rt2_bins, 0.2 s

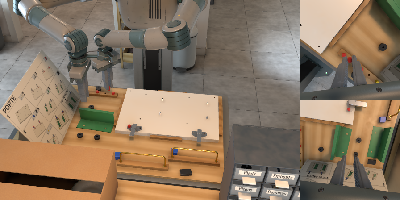R 656 -180 1011, 0 0 -100, 100 0 0, 21. L 416 -148 884, 0 -1 -100, 76 -65 1, 12. Base. Camera 1726 241 1935, -76 -11 -65, -14 99 -1

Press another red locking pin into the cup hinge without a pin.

0 128 128 128 128 128 128 214 148 167 134 129 128 145 255 128 128 128
